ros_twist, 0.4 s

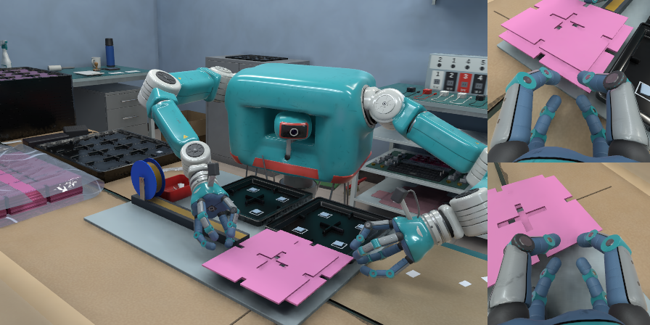R 641 110 808, 56 68 -48, 34 -71 -62, 32, tips 0 -22 123, 22 0 123, 0 23 123, -23 0 123. L 554 364 804, 39 -79 -48, -48 -61 62, 32, tips 0 23 123, 22 0 123, 0 -23 123, -22 0 123. Base. Camera 1293 535 1219, -82 -48 -31, -51 86 2

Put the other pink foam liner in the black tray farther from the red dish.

right_twist: {linear: {x: 0.067, y: 0.047, z: -0.047}, angular: {x: 0.00, y: -0.01, z: 0.00}}
right_gripper: {position: 0.026}
right_thumb: {thumb_x: 0.000, thumb_y: 0.008, thumb_z: -0.001}
right_index: {index_x: -0.010, index_y: 0.000, index_z: -0.002}
right_middle: {middle_x: 0.000, middle_y: -0.010, middle_z: -0.002}
right_ring: {ring_x: 0.010, ring_y: 0.000, ring_z: -0.002}
left_twist: {linear: {x: 0.000, y: 0.000, z: 0.000}, angular: {x: 0.00, y: 0.00, z: 0.00}}
left_gripper: {position: 0.032}
left_thumb: {thumb_x: 0.000, thumb_y: 0.000, thumb_z: 0.000}
left_index: {index_x: 0.000, index_y: 0.000, index_z: 0.000}
left_middle: {middle_x: 0.000, middle_y: 0.000, middle_z: 0.000}
left_ring: {ring_x: 0.000, ring_y: 0.000, ring_z: 0.000}
cmd_vel: {linear: {x: 0.000, y: 0.000}, angular: {z: 0.000}}
